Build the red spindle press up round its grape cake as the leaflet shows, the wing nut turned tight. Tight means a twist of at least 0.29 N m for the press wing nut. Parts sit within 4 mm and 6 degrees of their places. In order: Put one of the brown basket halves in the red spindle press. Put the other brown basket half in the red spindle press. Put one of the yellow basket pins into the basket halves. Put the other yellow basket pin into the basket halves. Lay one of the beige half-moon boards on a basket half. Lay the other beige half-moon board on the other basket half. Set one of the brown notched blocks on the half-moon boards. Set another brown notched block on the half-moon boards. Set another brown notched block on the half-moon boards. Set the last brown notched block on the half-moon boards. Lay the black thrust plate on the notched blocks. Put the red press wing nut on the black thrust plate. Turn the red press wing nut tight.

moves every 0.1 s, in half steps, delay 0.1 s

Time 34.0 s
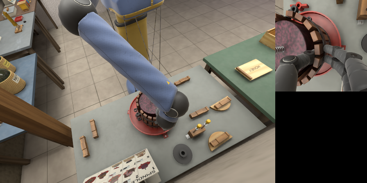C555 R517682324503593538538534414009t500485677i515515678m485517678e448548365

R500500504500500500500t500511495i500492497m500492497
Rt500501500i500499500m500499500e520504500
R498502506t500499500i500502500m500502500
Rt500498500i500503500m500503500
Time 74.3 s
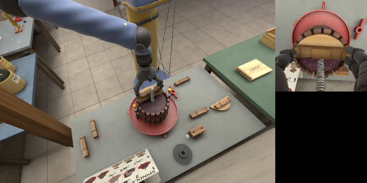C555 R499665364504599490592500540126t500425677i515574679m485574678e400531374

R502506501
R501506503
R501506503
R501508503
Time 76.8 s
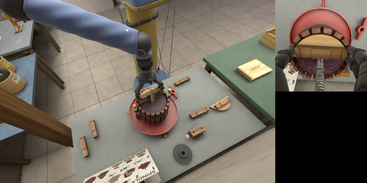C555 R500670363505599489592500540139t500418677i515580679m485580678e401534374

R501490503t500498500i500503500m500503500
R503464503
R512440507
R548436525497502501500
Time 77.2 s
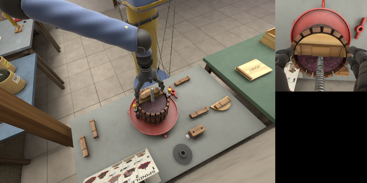C555 R500665363505599489592500540146t500415677i515583678m485583678e400533374

R585448540495504502500
R612470543494506504500e624486443
R624488537496506505500
R627498525496504505500
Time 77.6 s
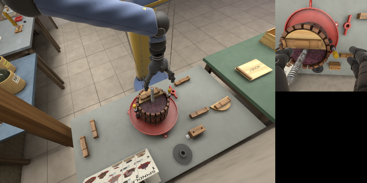C555 R522657371503599485593503537146t500415677i515583678m485583678e424529364

R625504520497502503500e641508462
R622508515499502502500e637510473
R623512508e631516481
R624518502e623522489
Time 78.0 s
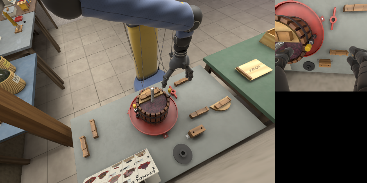C555 R545658373501599484594505535146t500415677i515583678m485583678e448530358

R621526499502498501500e614528495
R621524494503496499500e604528502
R621530492505496498500e600530507
R618542491506496496500e595540512
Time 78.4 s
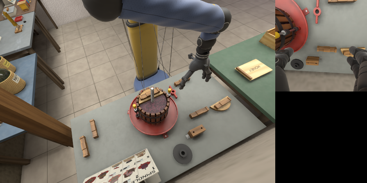C555 R571664372500599487593505536146t500415677i515583678m485583678e474534357

R617544488506494496500e592542514
R616544486508494497500e594542520
R616548486510492498500e598546526
R614548485512492499500e601544534
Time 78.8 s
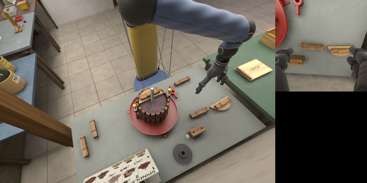C555 R596674369501600493592502540146t500415677i515583678m485583678e496542360

R611552486513492501500e609548541
R607548486513492501500e616546549
R600544487512492503500
R586530488509494504500
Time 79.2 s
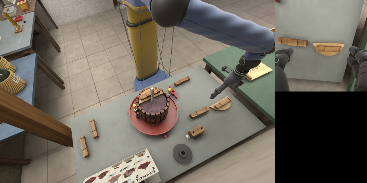C555 R622686365498600506589499546146t500415677i515583678m485583678e527553372

R568524491507496505500
R537510495
hold
R498498499498500499500
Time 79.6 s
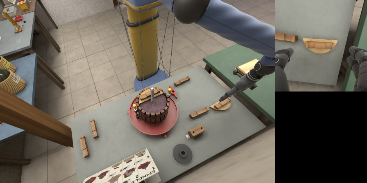C555 R632689364495599509588500548146t500415677i515584678m485583678e540557380

hold
hold
hold
hold
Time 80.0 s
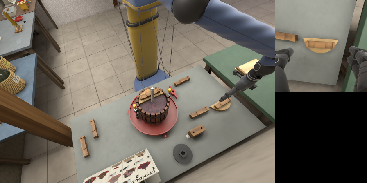C555 R632689364495599509588500548146t500415677i515584678m485583678e541557380

R500502504e508508506
R498514504e508520506
R499530502e510536507
R499542502e509550509
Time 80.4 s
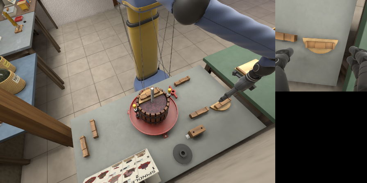C555 R631692364495599509588500548146t500415677i515584678m485583678e541558380

R501544503e509550509
R501538503e508546506
R500526504e505538502
Re505522502
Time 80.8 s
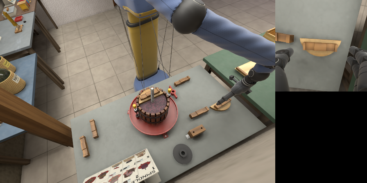C555 R631702364495599509588500548146t500415677i515583678m485583678e540569380

R501498503
hold
hold
hold
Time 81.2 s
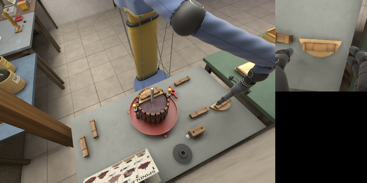C555 R632702364495599509588500548146t500415677i515584678m485583678e540569380

R499522502
R497544501499500502500
R497558503
R499556502
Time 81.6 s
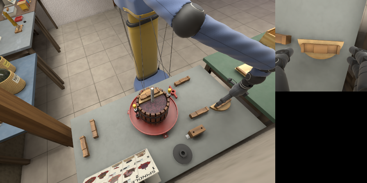C555 R631708364494599509588501548146t500415677i515584678m485583678e542573382

R498550504
R500536504
R499518502
hold
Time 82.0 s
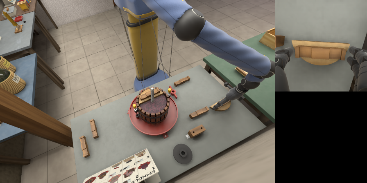C555 R631719364494599509588501548146t500415677i515583678m485583678e545580387

hold
hold
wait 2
Rt500510500i500493500m500492500
Rt500513500i500489500m500488500
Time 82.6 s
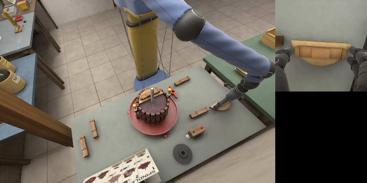C555 R631719364494599509588501548142t500417677i515582679m485582678e545580387

Ri500489500m500489500
Rt500498500i500502500m500501500
Rt500506503i500497502m500496502
Rt500516504i500490503m500489503
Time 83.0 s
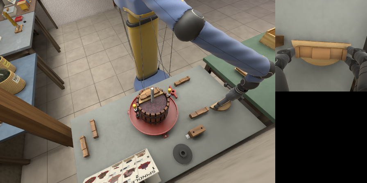C555 R631719364494599509588501548131t500423677i515577679m485576678e545580387

Rt500524502i500481502m500481502
Rm500482502
R500488504t500522501m500482502
R499472502
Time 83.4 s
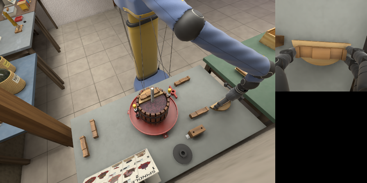C555 R631719364494599509588501548126t500425678i515574679m485574679e545580387

R499456502
R499446502
R501456503
R501478503
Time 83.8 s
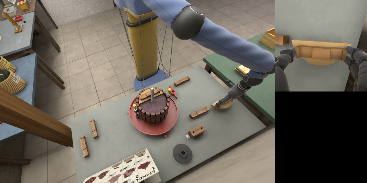C555 R631710364495600508588501548126t500425678i515574679m485574679e542576383

hold
hold
R499496502
R491482500e498488495
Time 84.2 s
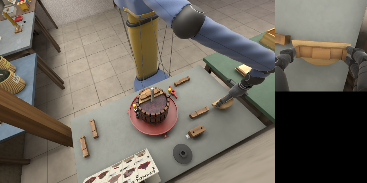C555 R631709364494599509588501548126t500425678i515574679m485574679e542574383

R479456497e479470478
R455436493500502500500e446460459
R422432488e415456445
R398434483e395456441
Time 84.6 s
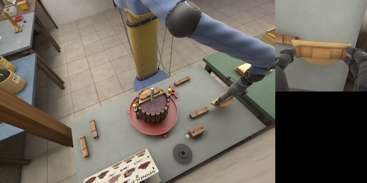C555 R624700362495600508588501547126t500425678i515574679m485574679e535568377

R390436482502502501500e391458445
R392436483e391458454
R392434483e392458461
R392434483501502503500e389458469
